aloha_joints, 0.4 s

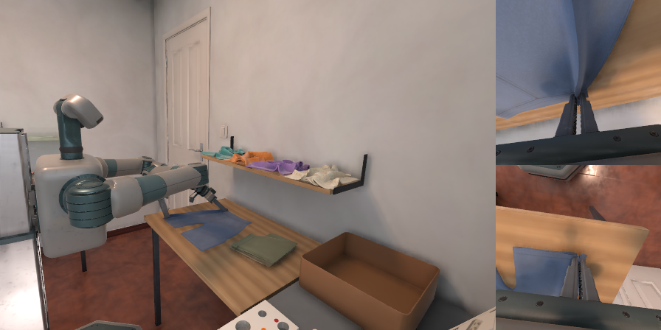R joints 92 -17 -98 94 75 -87 112, 468 244 24, 30 1 -96, 0 100 1, 4. L joints 84 37 -98 99 41 -56 68, 790 157 21, 69 -14 -71, 21 98 1, 8. Torso joints 518. Base. Camera -8 -997 564, 63 75 -19, 77 -64 4
[1.464, 0.644, -1.702, 1.733, 0.713, -0.985, 1.184, 0.06, 1.603, -0.290, -1.707, 1.633, 1.303, -1.519, 1.947, 0.03, 0.518, 0.000, 0.000, 0.000]

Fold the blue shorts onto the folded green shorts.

[1.515, 0.589, -1.705, 1.747, 0.724, -1.119, 1.192, 0.06, 1.668, -0.178, -1.593, 1.779, 1.344, -1.542, 1.986, 0.02, 0.518, 0.000, 0.000, 0.000]
